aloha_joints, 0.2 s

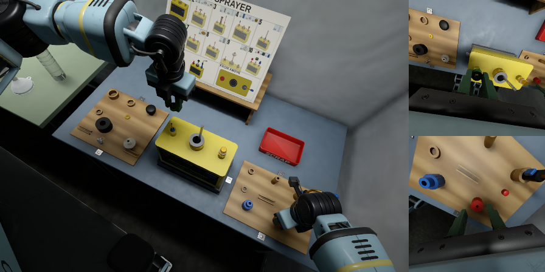R joints 113 72 -110 105 82 -67 -14, 442 -419 63, 0 0 -100, 76 -66 0, 45. L joints 129 15 -93 88 -78 91 -104, 504 24 280, -1 0 -100, 7 -100 0, 23. Torso joints 409. Base. Camera 222 -203 769, 43 19 -88, 49 -87 6
[2.246, 0.261, -1.624, 1.529, -1.356, 1.582, -1.808, 0.21, 1.970, 1.248, -1.925, 1.836, 1.438, -1.178, -0.239, 0.41, 0.409, 0.000, 0.000, 0.000]

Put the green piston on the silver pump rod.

[2.285, 0.132, -1.586, 1.396, -1.319, 1.631, -1.803, 0.18, 1.970, 1.249, -1.925, 1.836, 1.439, -1.177, -0.240, 0.41, 0.409, 0.000, 0.000, 0.000]
